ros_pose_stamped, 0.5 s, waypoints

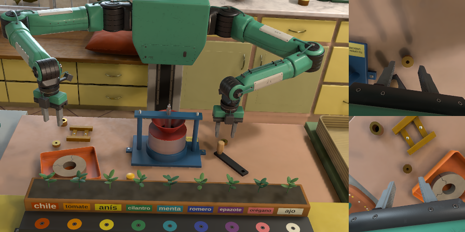R 555 -424 899, 0 0 -100, 43 90 0, 50. L 510 223 831, -1 1 -100, 0 100 1, 50. Base. Camera 1823 -74 1791, -83 6 -56, 3 100 6
right_pose: {position: {x: 0.5546, y: -0.4236, z: 0.8986}, orientation: {x: 0.222, y: 0.975, z: 0.001, w: 0.002}}
right_gripper: {position: 0.0497}
left_pose: {position: {x: 0.5098, y: 0.2233, z: 0.8308}, orientation: {x: -0.001, y: -1.000, z: -0.003, w: 0.003}}
left_gripper: {position: 0.0501}
base: {forward: 0.0000, left: 0.0000, turn_left: 0.000}

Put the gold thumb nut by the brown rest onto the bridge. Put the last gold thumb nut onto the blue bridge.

right_pose: {position: {x: 0.5555, y: -0.4217, z: 0.8245}, orientation: {x: 0.151, y: 0.989, z: 0.001, w: 0.004}}
left_pose: {position: {x: 0.5098, y: 0.2234, z: 0.8251}, orientation: {x: -0.001, y: -1.000, z: -0.002, w: 0.003}}
